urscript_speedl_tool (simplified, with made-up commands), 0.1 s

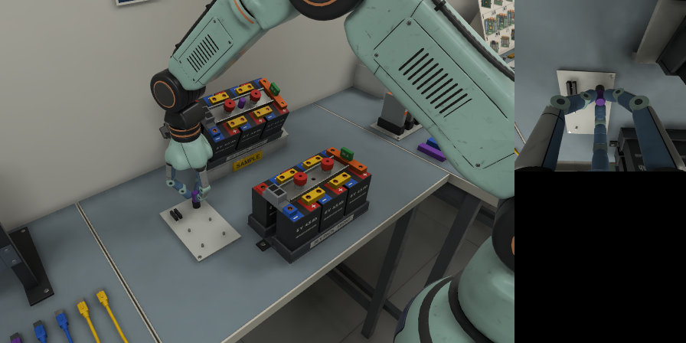R -144 536 609, 0 100 0, 98 0 20, 13, tips 0 -14 147, 13 7 147, -13 8 147. Base. Camera 584, -1 62 79, 100 1 0

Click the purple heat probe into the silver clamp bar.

speedl(in_tool([0.000, 0.000, 0.000, 0.00, 0.00, 0.00]), a=5)
rq_move(255)
set_thumb([0.000, 0.035, -0.035])
set_index([-0.060, -0.039, -0.051])
set_middle([0.052, -0.030, -0.049])
set_base([0.000, 0.000, 0.00])
